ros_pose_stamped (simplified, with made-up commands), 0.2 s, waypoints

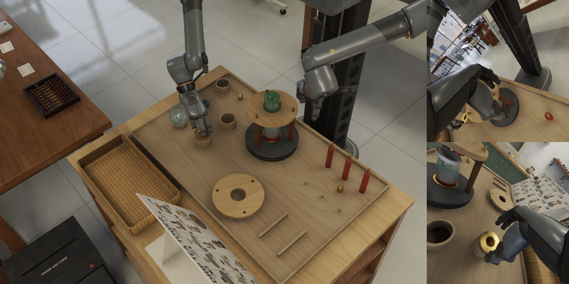R 614 39 100, 1 2 -100, 25 97 2, 71, tips 17 3 124, 28 91 125, 6 90 125, -13 40 67. L 375 318 244, -1 -1 -100, 50 87 -1, 64, tips 17 -6 124, 27 -87 125, 6 -87 124, -13 -40 66. Base. Camera 1092 943 1173, -33 -57 -75, -81 58 -9
right_pose: {position: {x: 0.6142, y: 0.0395, z: 0.1003}, orientation: {x: 0.125, y: 0.992, z: 0.009, w: 0.003}}
right_gripper: {position: 0.0715}
right_thumb: {thumb_x: 0.0168, thumb_y: 0.0025, thumb_z: 0.1239}
right_index: {index_x: 0.0276, index_y: 0.0905, index_z: 0.1246}
right_middle: {middle_x: 0.0056, middle_y: 0.0905, middle_z: 0.1249}
right_ring: {ring_x: -0.0131, ring_y: 0.0402, ring_z: 0.0667}
left_pose: {position: {x: 0.3750, y: 0.3184, z: 0.2436}, orientation: {x: -0.258, y: -0.966, z: 0.005, w: 0.001}}
left_gripper: {position: 0.0637}
left_thumb: {thumb_x: 0.0168, thumb_y: -0.0065, thumb_z: 0.1236}
left_index: {index_x: 0.0272, index_y: -0.0867, index_z: 0.1247}
left_middle: {middle_x: 0.0056, middle_y: -0.0866, middle_z: 0.1244}
left_ring: {ring_x: -0.0131, ring_y: -0.0402, ring_z: 0.0663}
base: {forward: 0.0000, left: 0.0000, turn_left: 0.000}

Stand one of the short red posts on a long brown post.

right_pose: {position: {x: 0.6146, y: 0.0394, z: 0.1000}, orientation: {x: 0.125, y: 0.992, z: 0.009, w: 0.003}}
right_thumb: {thumb_x: 0.0170, thumb_y: 0.0026, thumb_z: 0.1239}
right_index: {index_x: 0.0274, index_y: 0.0906, index_z: 0.1246}
right_middle: {middle_x: 0.0056, middle_y: 0.0907, middle_z: 0.1249}
right_ring: {ring_x: -0.0132, ring_y: 0.0405, ring_z: 0.0659}
left_pose: {position: {x: 0.3640, y: 0.3596, z: 0.2116}, orientation: {x: -0.263, y: -0.965, z: 0.009, w: 0.000}}
left_gripper: {position: 0.0645}
left_thumb: {thumb_x: 0.0168, thumb_y: -0.0063, thumb_z: 0.1236}
left_index: {index_x: 0.0273, index_y: -0.0864, index_z: 0.1246}
left_middle: {middle_x: 0.0056, middle_y: -0.0863, middle_z: 0.1244}
left_ring: {ring_x: -0.0133, ring_y: -0.0403, ring_z: 0.0657}
base: {forward: -0.0002, left: 0.0000, turn_left: 0.000}
